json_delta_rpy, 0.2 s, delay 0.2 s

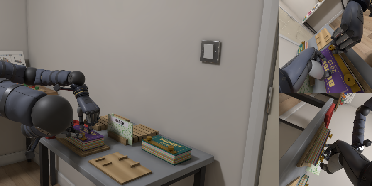R 457 -109 76, 94 -7 -34, 7 100 0, 20, tips 15 22 124, 15 72 126, 6 43 74, -10 40 66, -22 39 60. L 511 -51 69, 0 0 -100, -18 98 0, 22, tips 18 -21 125, 15 -73 125, 6 -44 74, -10 -40 66, -21 -39 60. Base. Camera 102 -1150 482, 51 84 -21, 86 -51 4

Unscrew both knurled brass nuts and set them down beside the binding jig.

{"right": {"grip": 0.22}, "left": {"grip": 0.24, "thumb": {"thumb_x": -1.2, "thumb_y": 0.2, "thumb_z": -0.1}}, "base": {"forward": -0.3, "left": 0.0, "turn_left": -0.1}}
